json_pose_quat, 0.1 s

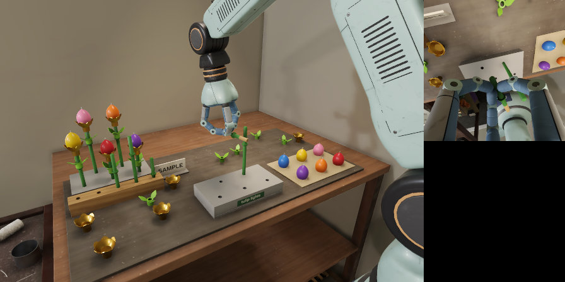R 415 -135 171, -17 -4 -98, -88 -43 17, 6, tips 0 -11 131, 11 8 132, -8 0 131. Base. Camera 31 407 452, 57 -71 -41, -79 -62 -2
{"arm": {"position": [0.415, -0.135, 0.171], "rotation": [0.064, 0.845, -0.528, -0.061], "gripper": 0.006, "thumb": [0.000, -0.011, 0.131], "index": [0.011, 0.008, 0.132], "middle": [-0.008, 0.000, 0.131]}, "base": [0.000, 0.000, 0.000]}

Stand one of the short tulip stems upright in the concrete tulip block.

{"arm": {"position": [0.405, -0.137, 0.205], "rotation": [0.030, 0.857, -0.513, -0.048], "gripper": 0.000, "thumb": [0.000, -0.008, 0.129], "index": [0.003, 0.001, 0.127], "middle": [0.000, 0.001, 0.126]}}
